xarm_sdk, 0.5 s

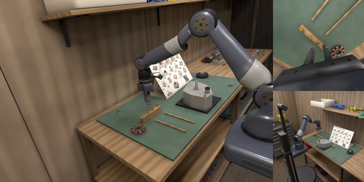R 590 111 123, 0 0 -100, -86 50 0, 30. Base. Camera -8 766 581, 66 -64 -40, -73 -67 -13
arm.set_servo_cartesian([589.7, 110.6, 122.6, 179.9, -0.3, -120.3])
arm.set_gripper_position(230)
base.move(0.0, 0.0, 0.0)

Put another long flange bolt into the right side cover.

arm.set_servo_cartesian([593.1, 113.1, 106.3, 180.0, 0.0, -120.3])
base.move(0.1, 0.0, 0.0)
